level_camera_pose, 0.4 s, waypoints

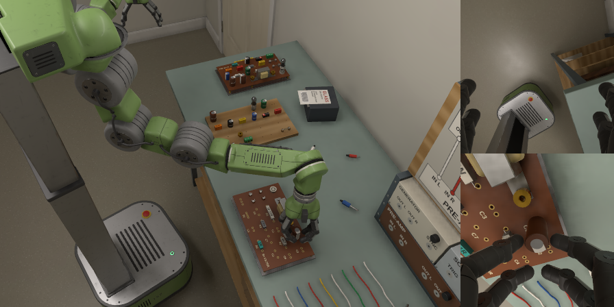R 188 1057 559, -2 97 -25, 100 1 -4, 28, tips 19 -22 147, 18 22 147, -18 12 143, -18 -12 144. L -367 934 1464, 0 100 0, 100 0 -2, 126, tips 18 74 147, 18 -74 147, -18 -74 147, -18 74 147. Base. Camera 1124, -1 77 63, 100 1 0
R547764390498597475600501496028t500500500i500500500m500500500r500500500 L408733616500600500600500498126t500500500i500500500m500500500r500500500 B500500500

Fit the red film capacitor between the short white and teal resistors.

R547763390498597475600501496031t500498500i500501500m500510503r500489503 L408733616500600500600500496126
